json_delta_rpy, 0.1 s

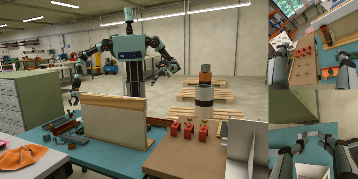R 242 -594 88, 11 -28 -95, -90 39 -22, 25, tips 0 -21 145, 12 21 146, -12 20 147. L 535 286 366, 91 -14 -39, -34 -78 -52, 126, tips 0 75 145, 12 -74 147, -12 -74 147. Base. Camera 1850 320 614, -96 -17 -23, -16 99 -6

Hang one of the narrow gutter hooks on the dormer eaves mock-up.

{"right": {"position": {"x": -0.4, "y": -0.3, "z": -0.1}, "rotation": {"roll": 0.2, "pitch": 0.1, "yaw": 0.3}}}
